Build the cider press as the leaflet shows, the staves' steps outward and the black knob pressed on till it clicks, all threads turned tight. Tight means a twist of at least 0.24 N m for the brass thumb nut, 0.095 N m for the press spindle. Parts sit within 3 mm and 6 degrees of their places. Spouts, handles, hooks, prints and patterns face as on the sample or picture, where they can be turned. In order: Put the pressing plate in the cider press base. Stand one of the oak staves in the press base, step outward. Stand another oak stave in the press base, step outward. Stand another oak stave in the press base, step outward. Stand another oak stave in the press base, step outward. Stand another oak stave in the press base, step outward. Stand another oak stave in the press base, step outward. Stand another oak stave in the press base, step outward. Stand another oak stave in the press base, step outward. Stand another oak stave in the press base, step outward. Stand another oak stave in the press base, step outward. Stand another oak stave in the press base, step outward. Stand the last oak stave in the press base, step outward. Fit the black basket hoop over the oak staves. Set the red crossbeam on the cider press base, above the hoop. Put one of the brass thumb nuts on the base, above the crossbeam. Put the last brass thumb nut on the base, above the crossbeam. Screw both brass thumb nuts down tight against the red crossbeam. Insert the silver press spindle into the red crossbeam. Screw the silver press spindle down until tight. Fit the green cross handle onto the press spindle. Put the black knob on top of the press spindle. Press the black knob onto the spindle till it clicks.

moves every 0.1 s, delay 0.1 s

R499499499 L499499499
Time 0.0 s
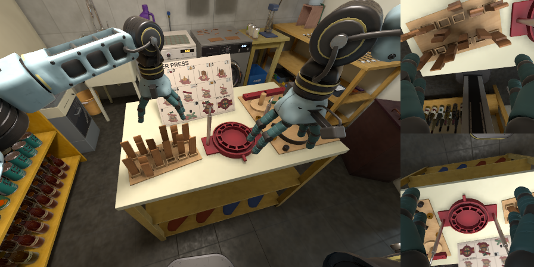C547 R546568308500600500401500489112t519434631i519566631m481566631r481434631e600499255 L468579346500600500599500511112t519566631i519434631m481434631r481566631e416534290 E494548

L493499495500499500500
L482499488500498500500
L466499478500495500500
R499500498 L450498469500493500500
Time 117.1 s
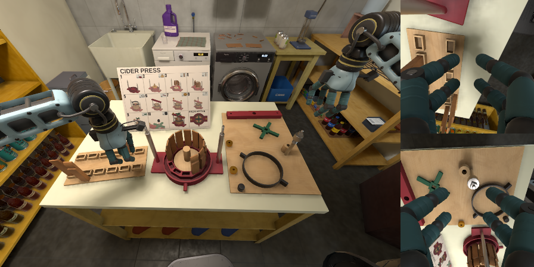C547 R598578353499600500495500400044t519470631i519530631m481530631r481470631e612548282 L436601323501600501524501403019t519518631i519483631m481482631r481517631e383544267 E494548

L451501563500510501500
L456502561500509501500
L465507547501508501500
L477513531
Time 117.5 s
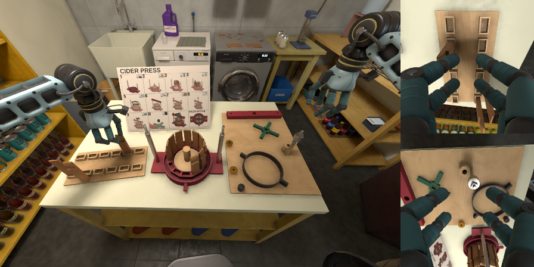C547 R598578353500600500495500400044t519470631i519530631m481530631r481470631e612548281 L420602343501600500512500401019t519518631i519483631m481482631r481517631e388545272 E494548

L487513516
L494508506501501501500
hold
hold
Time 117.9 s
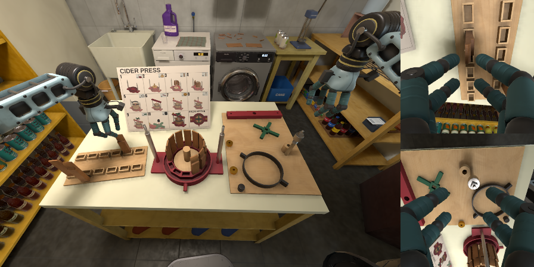C547 R598578352499600500495500400044t519470631i519530631m481530631r481470631e612548281 L414605351500600500508500400019t519518631i519483631m481482631r481517631e392547277 E494548

hold
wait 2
L499507499
L499515498500499499500t500496500i500504500m500504500r500496500
L499522498
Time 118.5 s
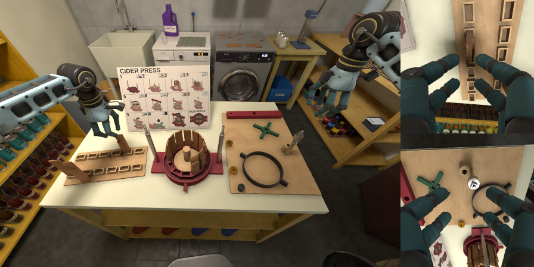C547 R598578352499600500495500400044t519470631i519530631m481530631r481470631e612548281 L414606351500600500508500400019t519518631i519483631m481482631r481517631e392547277 E494548

L499522498t500496500i500504500
L500516498t500496500i500504500m500504500r500496500
Lt500496500i500504500
Lt500496500i500504500m500504500r500496500
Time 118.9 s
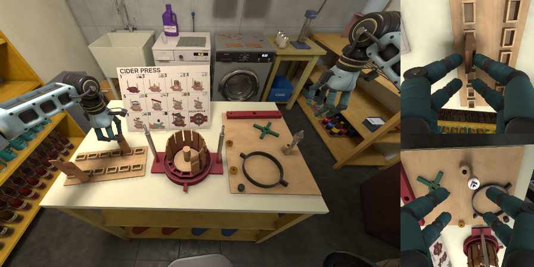C547 R598578352499600500495500400044t519470631i519530631m481530631r481470631e612548281 L413613351501600500509500400010t519513631i519487631m481486631r481513631e392550277 E494548

Lt500495500i500504500m500504500r500496500
Lt500501500i500499500
Lm500504501r500496501
Lm500504501r500496501
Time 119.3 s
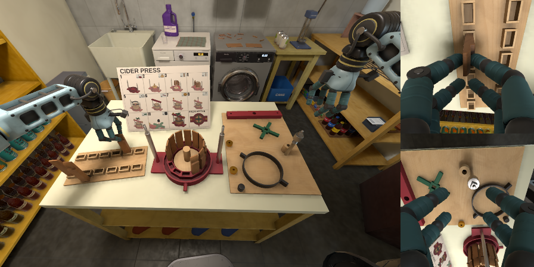C547 R598578353499600500495500400044t519470631i519530631m481530631r481470631e612548281 L414613351501600500509500400006t519510631i519489632m481490631r481509631e392550277 E494548

L499498499m500504501r500496501
Re498500502 L499488499t500496499i500506498m500504498r500496498e501492501
L501477496t500489496i500515494m500513493r500487493
L508471483501501500500t500497500i500502500m500503499r500497499
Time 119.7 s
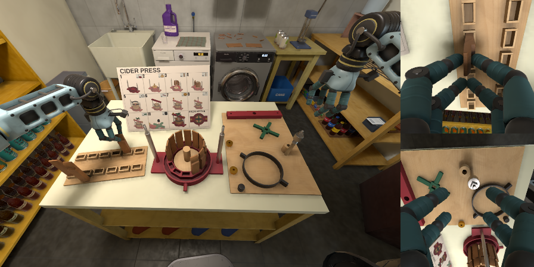C547 R598578352499600500495499400044t519470631i519530631m481530631r481470631e612548281 L413613351501600500509500400007t519512631i519488631m481493632r481507632e392550277 E494548

L518471467t500496498i500507497m500510496r500490496
L527478450500502500500t500490495i500516492m500519490r500481490
L533486440500502500500t500485492i500523487m500525485r500475485
L539492435500503500500t500486493
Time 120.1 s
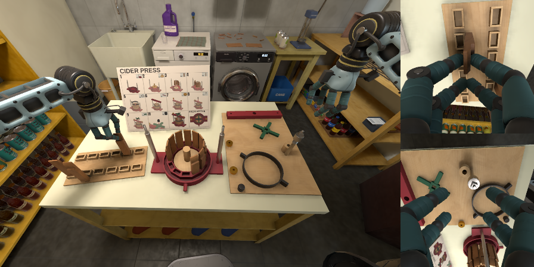C547 R598578352499600499495499400044t519470631i519530631m481530631r481470631e612548281 L418604343500600502508501400004t519510630i519490631m481494631r481505631e387545271 E494548

L544495437500503500500
L552495445499503500500
L560495455499503499500e507493509
L567494470499503499500
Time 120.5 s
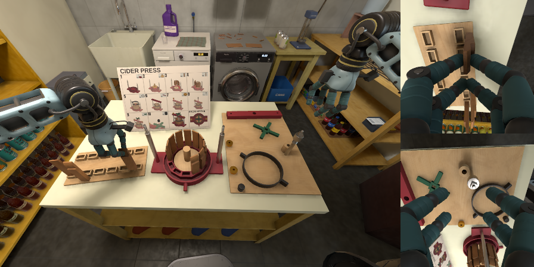C547 R598578353499600499495499400044t519470631i519530631m481530631r481470631e612548282 L432602324500600503504503400003t519509630i519490630m481495631r481505631e382545264 E494548

L572494484499503499500
L575494498500503499500
L576495508500503499500
L574496513
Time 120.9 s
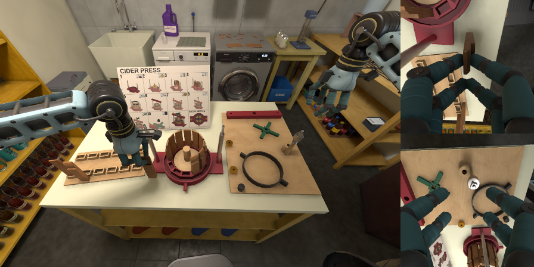C547 R598578353500600500495500400044t519470631i519530631m481530631r481470631e612548282 L454600317500600502501502400003t519509630i519490630m481495631r481505631e390542274 E494548

L569498514500502499500
L552505510
L532512506
L514513502501501499500
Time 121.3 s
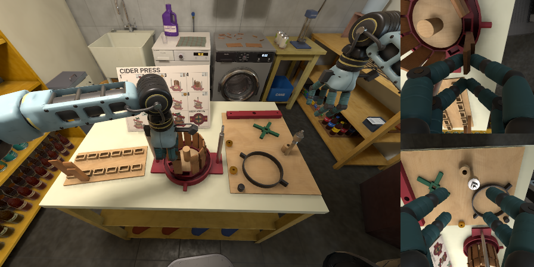C547 R598578353499600500495500400044t519470631i519530631m481530631r481470631e611548281 L476599321500600502499502400003t519509630i519490630m481495631r481505631e407541287 E494548

hold
hold
hold
hold
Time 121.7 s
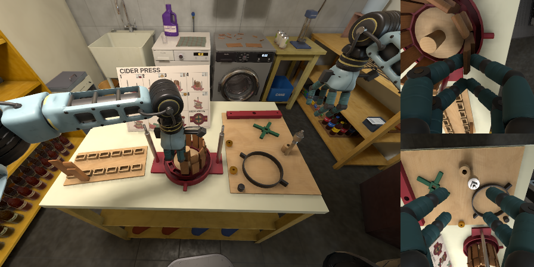C547 R598578353499600500495500400044t519470631i519530631m481530631r481470631e612548281 L480603322500600502498502400003t519509630i519490630m481495631r481505631e410543289 E494548

hold
hold
L499500498500500499500
L498502498499500498500
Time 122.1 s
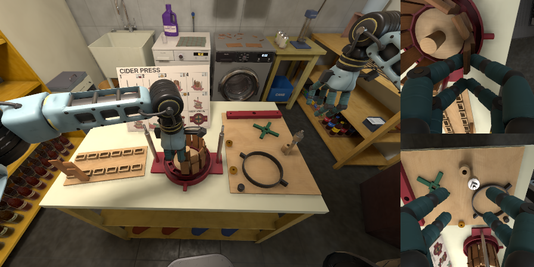C547 R598578353499600500495499400044t519470631i519530631m481530631r481470631e611548281 L480603322500600502498502400003t519509630i519490630m481495631r481505631e410543289 E494548

L498503498
L499504499
L499505499
L499505499
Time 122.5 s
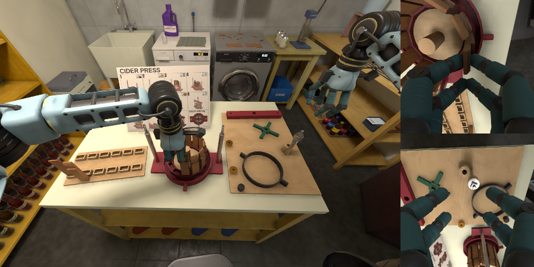C547 R598578353499600500495500400044t519470631i519530631m481530631r481470631e611548281 L480604322502600501498501400003t519509630i519490630m481495631r481505631e409544289 E494548

L499504499
hold
hold
hold
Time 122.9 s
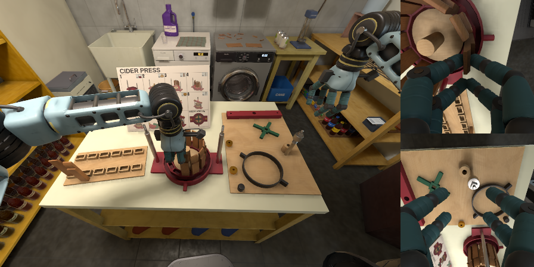C547 R598578353499600500495500400044t519470631i519530631m481530631r481470631e611548281 L480605322502600501498501400003t519509630i519490630m481495631r481505631e409545289 E494548

L499504498
L499509498
L499513498
L499512499
L499508499
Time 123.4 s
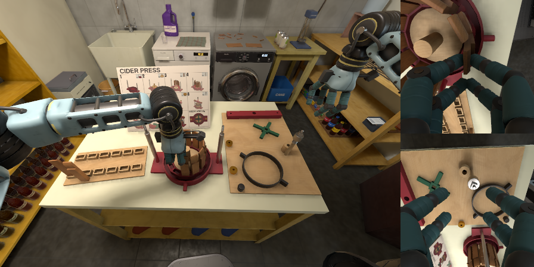C547 R598578353499600500495500400044t519470631i519530631m481530631r481470631e611548281 L480608322502600501498501400003t519509630i519490630m481495631r481505631e409546289 E494548

L499504499t500490496i500517492m500519490r500481490
Lt500497499i500506498m500507497r500493497
Lt500501500i500499500m500499500r500501500
Lt500503500i500497500m500497500r500503500
L499501499t500504500i500495500m500496500r500504500
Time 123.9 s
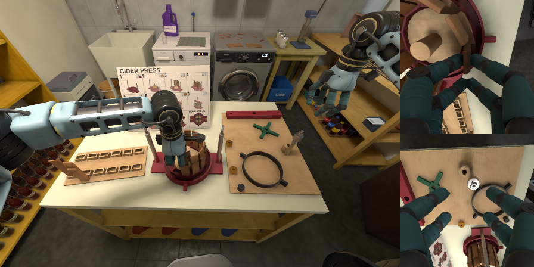C547 R598578353499600500495500400044t519470631i519530631m481530631r481470631e611548281 L480610322502600501498501400005t519510630i519490631m481494631r481506632e409547289 E494548

hold
Li500498500m500494500r500506500
Lr500506499
L499497499t500503500i500498500m500493499r500508499
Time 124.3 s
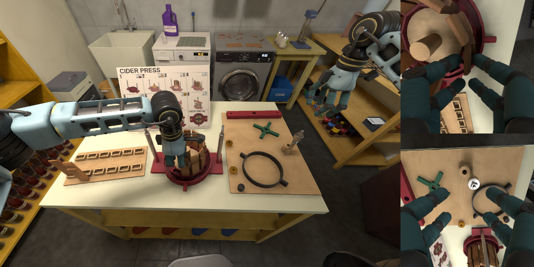C547 R598578353499600500495499400044t519470631i519530631m481530631r481470631e611548281 L480610322502600501498501400013t519514630i519485631m481489631r481510632e409547289 E494548

L499488499m500495500
L497478498i500497500e498486498
L483472496500499501500t500502500e489484493
L465473493500498502500t500501501m500499500
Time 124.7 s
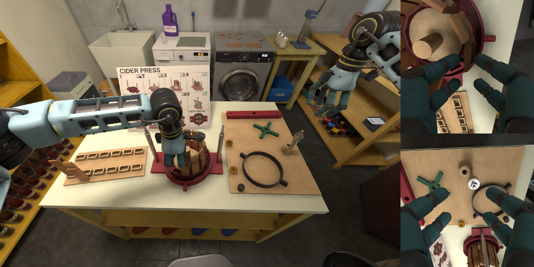C547 R598578353499600500495499400044t519470631i519530631m481530631r481470631e611548281 L480607322502600501498501400017t519516630i519484631m481483631r481517631e409545289 E494548

L445481490499497504500
L431490488499497505500
L425497487498496505500
L423500488498496506500
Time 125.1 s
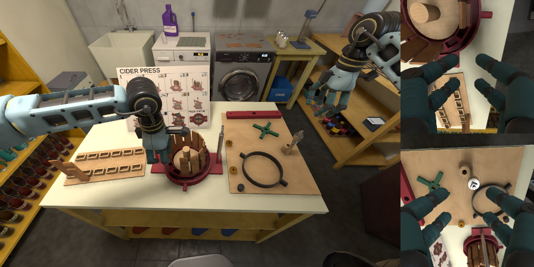C547 R598578353499600500495499400044t519470631i519530631m481530631r481470631e611548281 L466600319499600501500501400019t519518631i519482631m481482631r481518631e398542282 E494548

L422501489498496506500
L422501491499496507500
L422501493499496506500e469503457
L422501495499496507500e475502460
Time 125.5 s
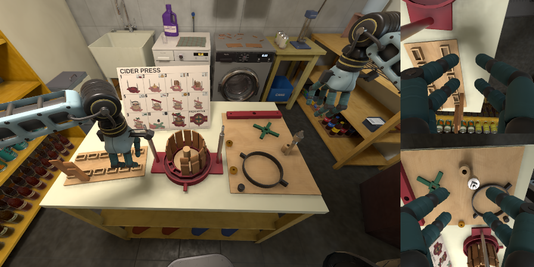C547 R598578353499600499495499400044t519470631i519530631m481530631r481470631e612548281 L441600316493600500505500400019t519518631i519482631m481482631r481518631e385543268 E494548

L421501498499496506500e480502463
L421500501499496507500
L421500504499496507500
L422500506499496507500
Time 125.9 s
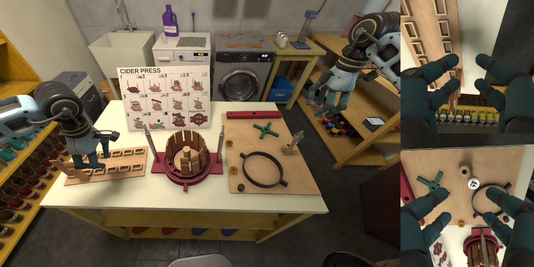C547 R598578353499600500495500400044t519470631i519530631m481530631r481470631e612548281 L415600316487599498509500400019t519518631i519482631m481482631r481518631e377544255 E494548

L422501508499496506500
L422501509500496507500
L424501510500497507500
L429502509500497507500
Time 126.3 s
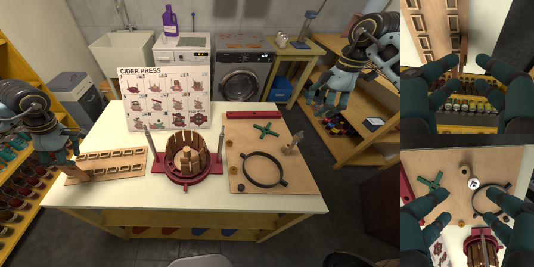C547 R598578353499600500495500400044t519470631i519530631m481530631r481470631e612548281 L390601319481598497513499401019t519518631i519482631m481482631r481518631e374546248 E494548

L445508507
L463513504500498504500
L481513501
hold
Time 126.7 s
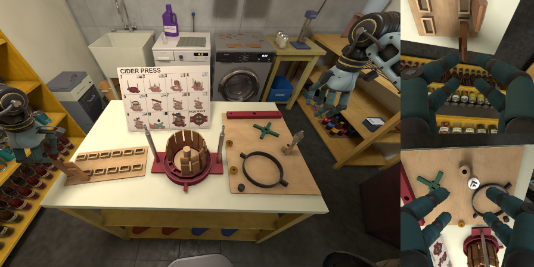C547 R598578353499600500495500400044t519470631i519530631m481530631r481470631e612548281 L371603322476597496516500401019t519518631i519482631m481482631r481518631e374547248 E494548

hold
L499500499
hold
hold
L499507500500502500500
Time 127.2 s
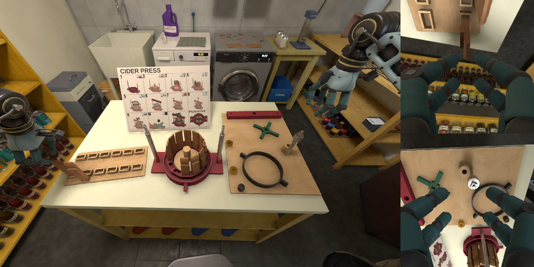C547 R598578353499600500495500400044t519470631i519530631m481530631r481470631e612548281 L369605322475597496517500401019t519518631i519482631m481482631r481518631e374547248 E494548

L498515500500503500500t500494500i500504501m500505500r500496501
L498521500
L499521500t500494499i500504500m500505499r500496500
L500515499t500494500i500506500m500506500r500495500
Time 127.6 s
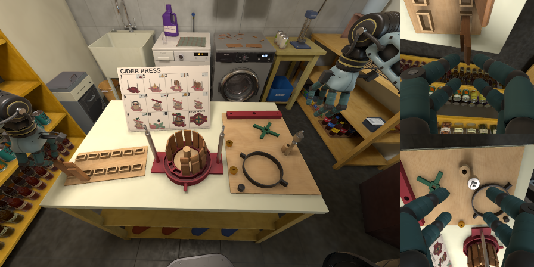C547 R598578353499600500495500400044t519470631i519530631m481530631r481470631e612548281 L368609322475597496515500401013t519513632i519484631m481485631r481516631e374548248 E494548

Lt500494500i500506500m500505500r500494500
Lt500495500m500505500
Lt500500499i500500499m500505500r500495500
Lt500501499m500505500r500494500
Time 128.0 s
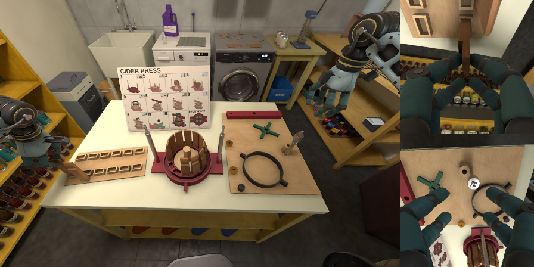C547 R598578353499600500495500400044t519470631i519530631m481530631r481470631e612548281 L368612322475597496514500401005t519509632i519488632m481491631r481510631e374549248 E494548

Lt500494498i500509497m500504498r500495498
Lt500488495i500518493m500512493r500487493
L500497499t500483492i500525488m500520487r500480487
L500487499t500483491i500526486m500521487r500479487
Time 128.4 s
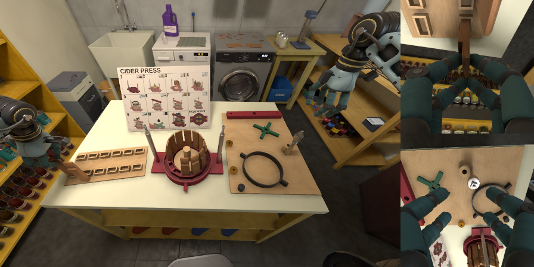C547 R598578353499600500495500400044t519470631i519530631m481530631r481470631e612548281 L368612322475597496514500401004t519508631i519488631m481494631r481506631e374549248 E494548

L500474499m500520488e501491500
L501455499
L501439499
L503428499500499500500
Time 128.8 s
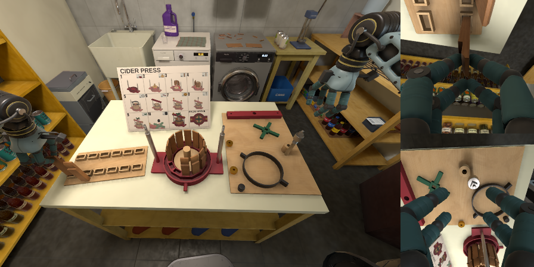C547 R598578353500600500495499400044t519470631i519530631m481530631r481470631e612548281 L368606322475597496514500401002t519507631i519489631m481495630r481505630e374547248 E494548

L507425498501496500500
L523433497502488499500
L542447496503478497500
L560469496503469496500
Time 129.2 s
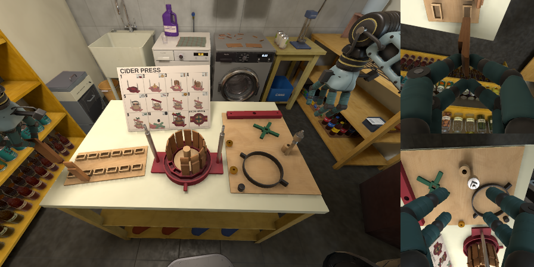C547 R598578353500600500495500400044t519470631i519530631m481530631r481470631e612548282 L370582322475597497518502402002t519507631i519489631m481495630r481505630e375542248 E494548

L571489495503463495500e509490520
L576503495502460495500e510492521
L578508494502458495500
L578510494501458496500
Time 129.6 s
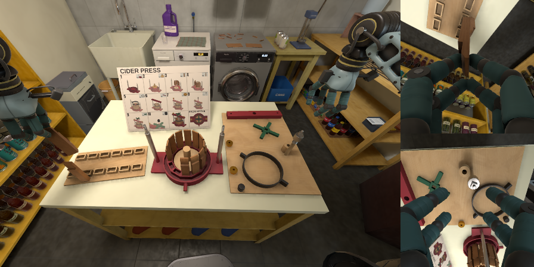C547 R598578353499600500495500400044t519470631i519530631m481530631r481470631e612548281 L391576321482598493553504415002t519507631i519489631m481495630r481505630e377538254 E494548

L579510494501458496500
L579511495500458496500
L579511496499457496500
L579511498498457497500e526495535
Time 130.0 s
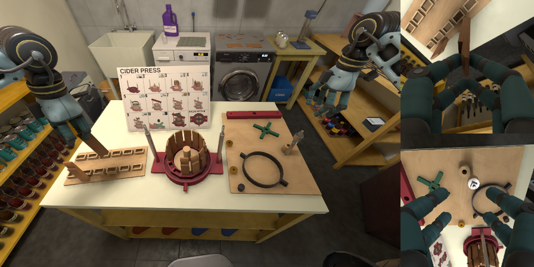C547 R598578353500600500495500400044t519470631i519530631m481530631r481470631e612548281 L417579319490599488586502448002t519507631i519489631m481495630r481505630e382537262 E494548

L579510500497457498500e530494536
L579510503496458498500e535493537
L578511507495458499500
L576513514495459499500
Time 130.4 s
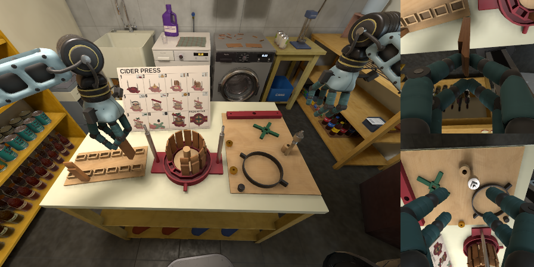C547 R598578353500600500495500400044t519470631i519530631m481530631r481470631e612548281 L442582319499598482600500493002t519507631i519489631m481495630r481505630e391535273 E494548

L572517519494460500500
L560530518495467500500
L544543514496476500500
L525547508498486499500
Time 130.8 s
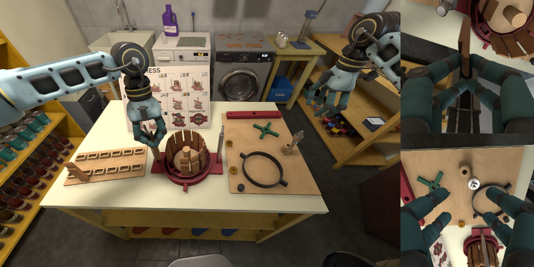C547 R598578353499600500495500400044t519470631i519530631m481530631r481470631e611548281 L466587325507597477593502536002t519507631i519489631m481495630r481505630e405536285 E494548

L511541503500493499500
L503526500
hold
L500504499
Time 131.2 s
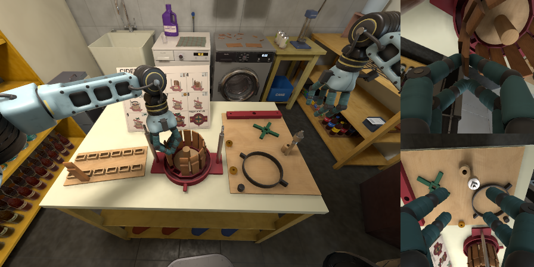C547 R598578352499600500495500400044t519470631i519530631m481530631r481470631e612548281 L473601327510597476588503547002t519507631i519489631m481495630r481505630e410542289 E494548

hold
hold
hold
L499500498
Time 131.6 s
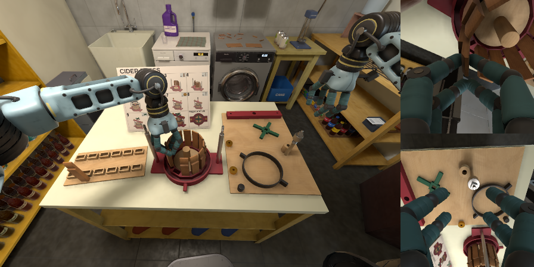C547 R598578352499600500495499400044t519470631i519530631m481530631r481470631e612548281 L473602327510597477588502548002t519507631i519489631m481495630r481505630e410542289 E494548

L499502498
L500503498500500501500
L500504498
L500504498499500502500
L500504498
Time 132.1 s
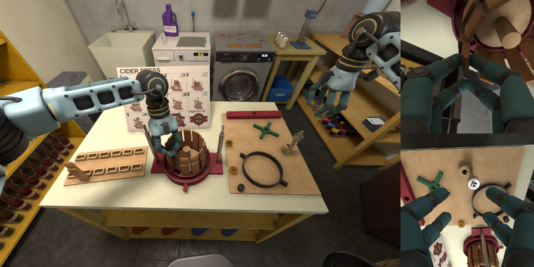C547 R598578352499600500495500400044t519470631i519530631m481530631r481470631e612548281 L473603327509597476588503548002t519507631i519489631m481495630r481505630e410542289 E494548

L499505498
L499505498
L499504499
L499502499
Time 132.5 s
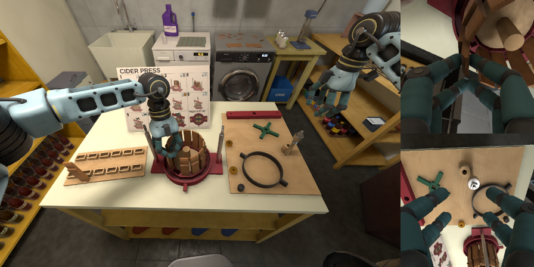C547 R598578352499600500495500400044t519470631i519530631m481530631r481470631e612548281 L473605326508597475588504548002t519507631i519489631m481495630r481505630e411543289 E494548

hold
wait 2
L499504499
L499508499
L499512499
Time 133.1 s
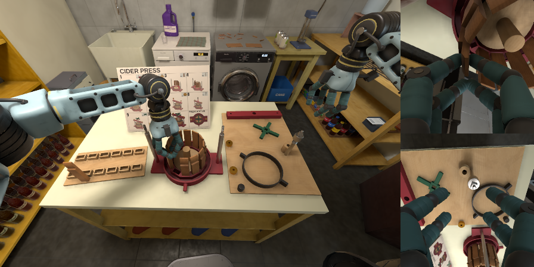C547 R598578352499600500495500400044t519470631i519530631m481530631r481470631e612548281 L473605327508597476588504548002t519507631i519489631m481495630r481505630e411544290 E494548

L499512498
L499509498
Lt500488495i500520490m500515492r500485492
Lt500496498i500507497m500505497r500495497
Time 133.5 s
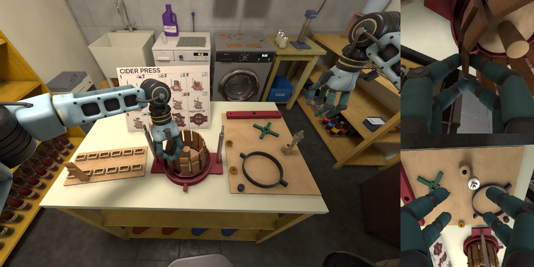C547 R598578352499600500495500400044t519470631i519530631m481530631r481470631e612548281 L473609326508597475588504548002t519507631i519489631m481495630r481505630e411545290 E494548

Lt500501500i500499500m500499500r500501500
L499501499t500503500i500497500m500497500r500503500
Lt500505500i500495500m500495500r500505500
Lt500506500i500495499m500494500r500506500
